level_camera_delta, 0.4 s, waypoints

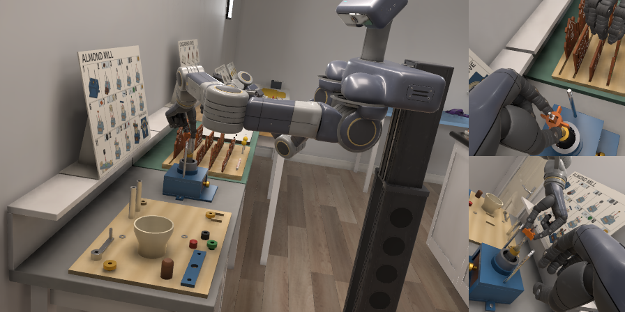R -31 333 1507, -27 85 -45, -39 -53 -75, 20, tips 15 30 124, 21 64 125, 4 64 125, -12 65 122, -28 67 109. L -99 351 1347, 28 94 20, 61 -2 -79, 8, tips 16 -29 125, 16 -60 126, 7 -44 67, -10 -42 60, -22 -40 54. Base. Camera 549, 4 29 96, 99 -13 0

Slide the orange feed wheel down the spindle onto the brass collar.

R500500500500500500501t500500500i500500499m500501499r500500500l500501500 L500527499502500502492t501494499i501507498m499500500r500500499l500500500 B500500500
